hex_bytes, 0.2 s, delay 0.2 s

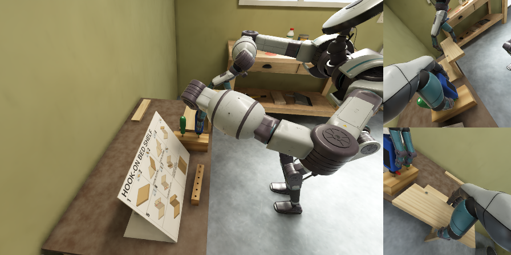R 166 565 993, 0 100 0, -99 0 12, 78, tips 23 10 153, 29 108 154, 6 109 154. L 51 555 738, 0 100 4, -13 4 -99, 57, tips 18 -19 153, 30 -96 155, 6 -97 154. Base. Camera 727, 1 62 78, 100 -1 0

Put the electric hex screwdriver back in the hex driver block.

80080080080080080077D8008008008008008008008008008087FE6B48008008007E3800800800800800800800800800800800800
